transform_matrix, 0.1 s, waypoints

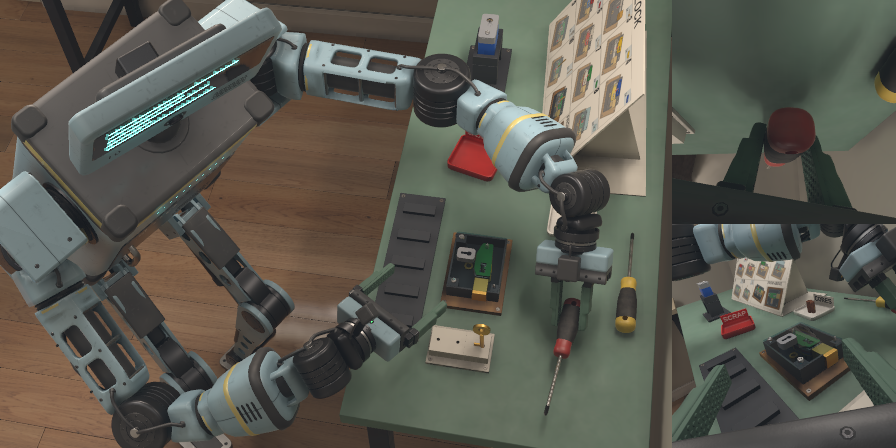R 549 121 941, 2 99 -14, 100 -2 0, 100. L 757 259 895, 37 -52 -77, 91 37 18, 33. Base. Camera 1153 -528 2355, -45 38 -81, 73 68 -9
right matrix: 0.000 1.000 0.019 0.549 0.142 -0.019 0.990 0.121 0.990 0.003 -0.142 0.941; gripper: 0.100
left matrix: -0.193 0.911 0.365 0.757 0.768 0.372 -0.522 0.259 -0.611 0.180 -0.771 0.895; gripper: 0.033
base: 0.000 0.000 0.000

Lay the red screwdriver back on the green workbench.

right matrix: 0.003 1.000 0.024 0.548 0.142 -0.024 0.990 0.121 0.990 0.001 -0.142 0.942
left matrix: -0.295 0.884 0.362 0.759 0.721 0.454 -0.524 0.262 -0.628 0.106 -0.771 0.880; gripper: 0.000
